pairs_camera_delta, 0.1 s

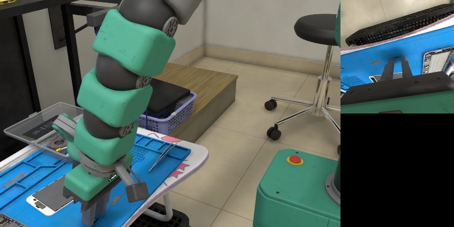R -132 172 630, -22 80 56, -52 39 -76, 20. Camera 879, -1 -89 -46

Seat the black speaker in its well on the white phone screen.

position x=-1 y=+2 z=+2
